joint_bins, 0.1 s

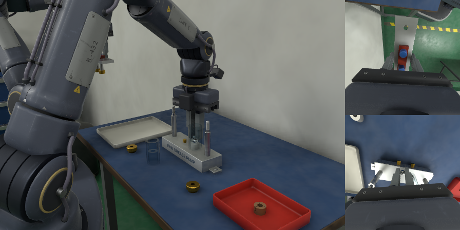R joints -46 40 -17 91 -7 61 6, 435 19 52, 0 0 -100, 49 -87 0, 12. L joints -49 -25 -57 92 -41 97 -91, 265 485 196, 0 0 -100, -98 -22 0, 43. Torso joints 380. Base. Camera 130 -674 367, 31 89 -33, 94 -34 -3

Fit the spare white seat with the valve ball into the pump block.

128 134 130 115 129 135 128 20 128 128 128 128 128 128 128 58 128 128 128 128
